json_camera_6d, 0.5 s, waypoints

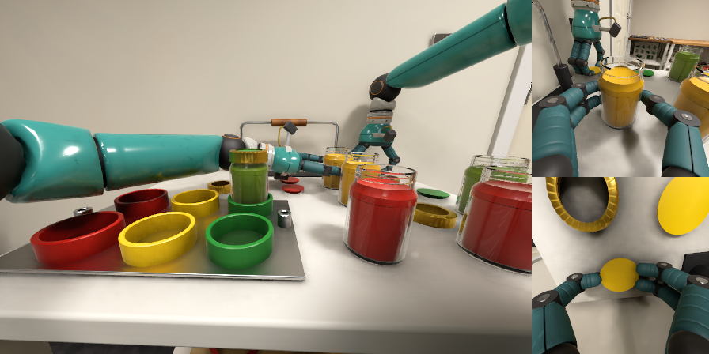R 309 -6 529, -2 96 26, -100 -4 8, 42, tips 0 -32 130, 12 27 130, -12 27 130. L 153 -21 410, 97 13 19, 15 25 -96, 53, tips 0 36 145, 12 -35 146, -12 -35 146. Base. Camera 928, 0 -97 -25
{"right": {"position": [0.309, -0.006, 0.529], "rotation": [-0.090, 0.259, -0.962, -0.996, -0.041, 0.082], "gripper": 0.042, "thumb": [0.000, -0.032, 0.130], "index": [0.012, 0.027, 0.130], "middle": [-0.012, 0.027, 0.130]}, "left": {"position": [0.153, -0.021, 0.410], "rotation": [0.166, -0.961, -0.220, 0.153, 0.245, -0.957], "gripper": 0.053, "thumb": [0.000, 0.036, 0.145], "index": [0.012, -0.035, 0.146], "middle": [-0.012, -0.035, 0.146]}, "base": [0.000, 0.000, 0.000]}

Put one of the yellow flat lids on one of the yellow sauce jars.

{"right": {"position": [0.286, -0.046, 0.504], "rotation": [-0.081, 0.256, -0.963, -0.997, -0.035, 0.074], "gripper": 0.027, "thumb": [0.000, -0.030, 0.129], "index": [0.012, 0.025, 0.130], "middle": [-0.012, 0.025, 0.130]}, "left": {"position": [0.153, -0.021, 0.410], "rotation": [0.166, -0.961, -0.220, 0.153, 0.245, -0.957], "gripper": 0.039, "thumb": [0.000, 0.027, 0.144], "index": [0.012, -0.028, 0.146], "middle": [-0.012, -0.028, 0.146]}, "base": [0.000, 0.000, 0.000]}
